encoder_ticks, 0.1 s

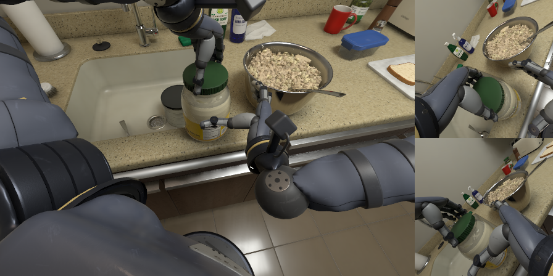R joints 104 6 -112 134 4 -82 -164, 383 168 1060, 20 95 -22, 98 -20 0, 96, tips 15 -36 106, 21 130 107, 4 130 108, -13 131 105, -30 123 85. L joints 141 64 -109 137 -92 87 -99, 401 229 1098, -1 0 -100, -99 -17 1, 93, tips 15 10 124, 20 -97 125, 4 -98 125, -13 -94 122, -28 -90 109. Torso joints 644. Camera 112 41 1345, 48 31 -82, 55 -83 0
3234,2111,775,3573,2093,1112,180,96,15,-36,106,21,130,107,4,130,108,-13,131,105,-30,123,85,3647,2772,810,3610,1005,3037,920,93,15,10,124,20,-97,125,4,-98,125,-13,-94,122,-28,-90,109,644

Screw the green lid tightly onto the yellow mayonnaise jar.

3234,2111,774,3576,2091,1108,180,96,15,-36,106,21,130,107,4,131,108,-13,131,105,-31,125,83,3658,2764,823,3599,1021,3049,917,78,16,-34,126,20,-69,125,4,-81,125,-12,-89,122,-28,-90,109,645
